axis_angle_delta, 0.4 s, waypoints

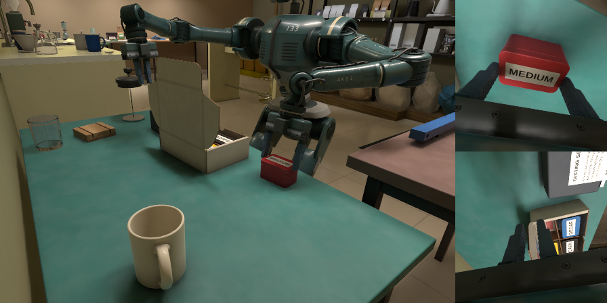R 600 -194 220, 1 21 -98, -100 4 0, 19. L 493 313 63, 24 0 -97, -1 100 0, 93. Base. Camera 1094 720 397, -64 -65 -40, -72 70 2

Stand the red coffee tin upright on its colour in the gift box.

right position: 0.0 0.0 0.0
left position: 0.4 -1.2 3.4; gripper: 8.7
base: 0.0 0.0 0.0
